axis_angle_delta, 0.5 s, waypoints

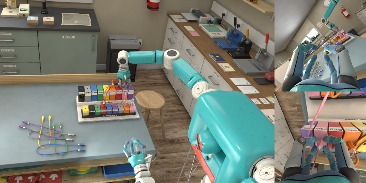R 340 -716 137, -15 -11 -98, 70 -71 -3, 26, tips 0 -20 124, 19 0 123, 0 19 123, -19 0 123. L 418 -154 183, 8 -96 26, -100 -8 0, 30, tips 0 22 123, 21 0 123, 0 -22 123, -22 0 123. Base. Camera 729 739 1123, -26 -78 -56, -96 23 12

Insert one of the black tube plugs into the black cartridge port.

right position: 0.0 0.1 2.9; rotation: -0.31 -0.95 0.05 0.6; gripper: 3.8; thumb: 0.0 -0.6 0.0; index: 0.7 0.0 0.0; middle: 0.0 0.6 0.0; ring: -0.7 0.0 0.1
left position: 0.0 0.0 0.0; gripper: 3.0; thumb: 0.0 0.0 0.0; index: 0.0 0.0 -0.1; middle: 0.0 0.0 0.0; ring: -0.1 0.0 0.0
base: 0.0 0.0 0.0
